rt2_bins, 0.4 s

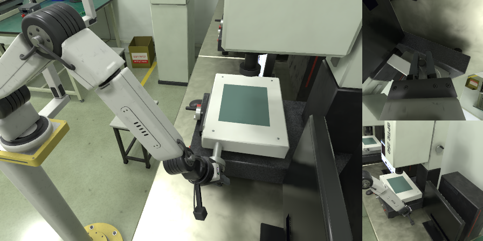R 675 11 189, 53 34 -78, -83 0 -56, 14. Camera 671 -380 755, -19 73 -66, 98 22 -4

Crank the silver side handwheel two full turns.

0 112 126 124 128 128 128 214
